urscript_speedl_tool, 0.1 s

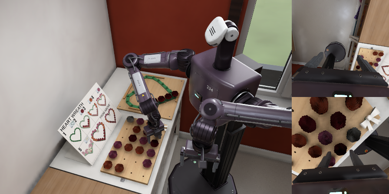R 2 1152 888, 0 100 0, 89 0 45, 60. L 166 829 507, 0 100 0, -97 0 25, 110. Base. Camera 1213, -3 67 74, 100 4 0

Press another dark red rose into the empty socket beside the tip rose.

speedl(in_tool([0.000, 0.000, 0.000, 0.00, 0.00, 0.00]), a=5) # right
rq_move(115) # right
speedl(in_tool([0.000, 0.000, 0.000, 0.00, 0.00, 0.00]), a=5) # left
rq_move(0) # left
set_base([0.000, 0.000, 0.00])
